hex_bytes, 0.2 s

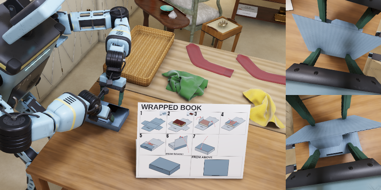R -143 944 895, 16 88 45, 94 0 -33, 90. L -108 920 981, -9 97 -21, -94 -1 35, 80. Base. Camera 991, 3 67 74, 100 -4 0

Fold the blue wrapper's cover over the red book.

8008008008008008002E18368028448096CF805471800800800
